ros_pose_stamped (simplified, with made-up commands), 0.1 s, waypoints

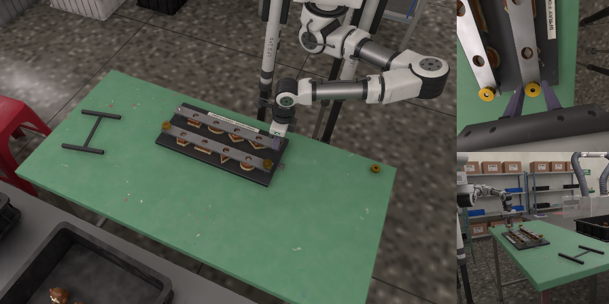R 520 -77 68, 0 0 -100, -99 16 0, 36. Base. Camera 1264 -103 1023, -57 -11 -81, -19 98 0
pose: {position: {x: 0.5195, y: -0.0772, z: 0.0678}, orientation: {x: 0.649, y: -0.760, z: 0.001, w: 0.002}}
gripper: {position: 0.0362}
base: {forward: 0.0000, left: 0.0000, turn_left: 0.000}

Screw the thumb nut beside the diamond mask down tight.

pose: {position: {x: 0.5198, y: -0.0771, z: 0.0678}, orientation: {x: 0.920, y: -0.393, z: -0.002, w: -0.003}}
